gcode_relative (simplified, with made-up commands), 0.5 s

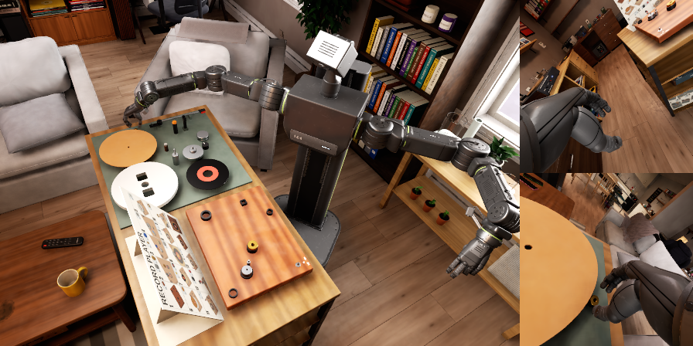R 263 -798 49, 0 0 -100, 43 -90 0, 30, tips 13 18 104, 20 60 106, 5 61 105, -9 34 55, -18 32 50. L 401 565 176, 0 0 -100, -94 35 0, 43, tips 12 -12 104, 20 -67 105, 5 -67 105, -8 -34 56, -18 -33 50. Base. Camera 1131 220 1067, -63 -27 -73, -45 89 6

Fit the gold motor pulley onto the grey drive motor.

T1 G91 G1 X0.7 Y-0.1 Z-28.8 A0.0 B0.0 C0.0 S30.1
T2 G91 G1 X0.0 Y0.0 Z0.0 A0.0 B0.0 C0.0 S42.7
